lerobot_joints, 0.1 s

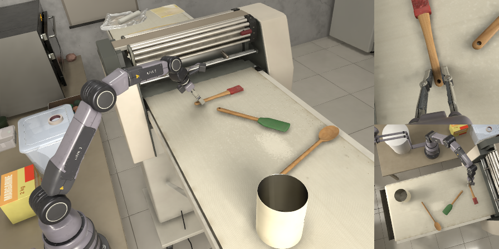R joints -23 40 60 -12 54 25, 587 219 19, 47 2 -88, 6 -100 0, 17. Camera 253 -750 678, 21 77 -60, 93 -35 -12
{"j1.pos": -23.5, "j2.pos": 40.4, "j3.pos": 59.9, "j4.pos": -11.8, "j5.pos": 53.9, "j6.pos": 25.0, "grip.pos": 18}

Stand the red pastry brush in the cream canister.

{"j1.pos": -23.1, "j2.pos": 39.2, "j3.pos": 59.9, "j4.pos": -12.7, "j5.pos": 56.1, "j6.pos": 23.7, "grip.pos": 0}
